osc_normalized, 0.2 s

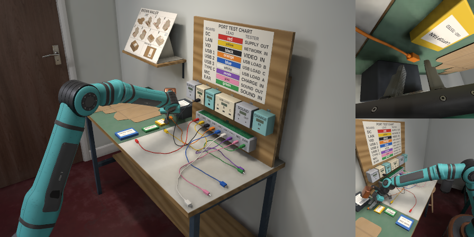R 973 285 35, 48 55 -68, -76 65 0, 37. Base. Camera -30 -951 781, 58 68 -44, 76 -65 -1

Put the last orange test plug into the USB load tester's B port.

[0.009, 0.008, -0.048, 0.000, 0.000, 0.000, 0.33, 0.000, 0.000, 0.000]
